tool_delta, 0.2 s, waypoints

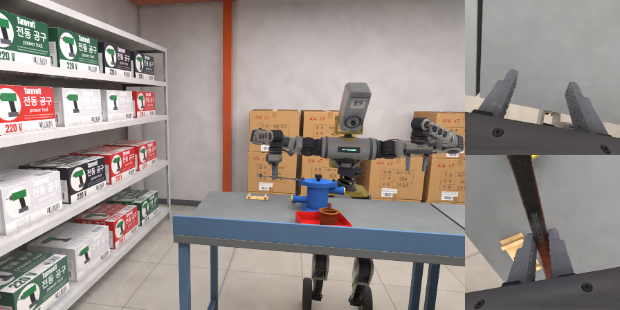R 218 392 1628, 0 100 1, -35 1 -94, 16. L 859 318 1500, 0 100 0, -99 0 15, 60. Base. Camera 1384, 0 17 99, 100 -1 0

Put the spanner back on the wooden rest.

R498501499500500500484 L500500500500500500500 B500500500
